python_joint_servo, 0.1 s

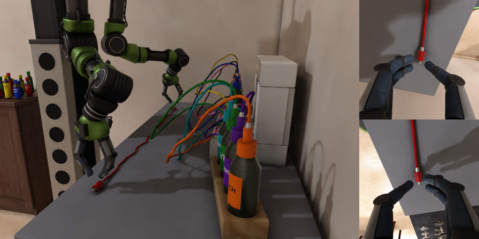R joints 52 -19 102 -29 -104 -45, 179 -434 54, 7 -11 -99, 99 -11 8, 23, tips 0 -20 146, 12 19 147, -12 20 146. L joints 35 -17 102 -25 -106 -40, 258 402 58, 14 10 -99, -99 9 -13, 22, tips 0 20 145, 12 -19 147, -12 -19 146. Torso joints 764. Base. Camera 483 -1061 396, -13 95 -29, 99 13 0
right.servo_j([0.905, -0.333, 1.784, -0.510, -1.821, -0.791])
right.gripper.move(0.023)
right.move_thumb(0.000, -0.020, 0.146)
right.move_index(0.012, 0.019, 0.147)
right.move_middle(-0.012, 0.020, 0.146)
left.servo_j([0.616, -0.294, 1.773, -0.445, -1.851, -0.702])
left.gripper.move(0.022)
left.move_thumb(0.000, 0.020, 0.145)
left.move_index(0.012, -0.019, 0.147)
left.move_middle(-0.012, -0.019, 0.146)
torso.move(0.764)
base.move(0.000, 0.000, 0.000)

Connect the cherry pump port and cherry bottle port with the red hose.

right.servo_j([0.899, -0.334, 1.778, -0.516, -1.819, -0.793])
right.gripper.move(0.022)
right.move_middle(-0.012, 0.020, 0.147)
left.servo_j([0.618, -0.294, 1.765, -0.451, -1.845, -0.707])
left.move_middle(-0.012, -0.020, 0.147)
